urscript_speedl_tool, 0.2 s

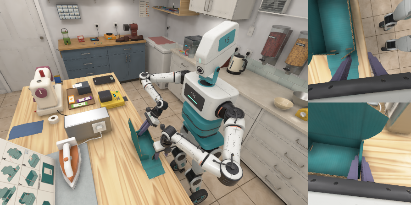R -68 836 769, -57 79 -24, -39 0 92, 9. L 75 842 591, -8 98 18, 92 0 40, 56. Base. Camera 874, 2 59 80, 100 -4 0

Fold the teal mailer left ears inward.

speedl(in_tool([0.000, 0.000, 0.000, 0.00, 0.00, 0.00]), a=5) # right
rq_move(255) # right
speedl(in_tool([0.125, -0.037, 0.027, 0.03, -0.21, 0.01]), a=5) # left
rq_move(143) # left
set_base([0.000, 0.000, 0.00])
